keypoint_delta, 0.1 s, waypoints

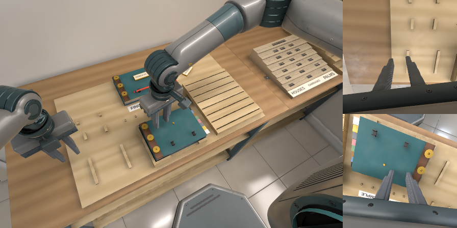R -3 590 341, 0 100 0, -78 0 -63, 33. L -282 574 207, 0 100 0, 80 0 60, 33. Base. Camera 695, 5 84 53, 100 -6 0

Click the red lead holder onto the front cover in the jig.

R509500570492500493507500509 L501500499499500501499500500 B500500500
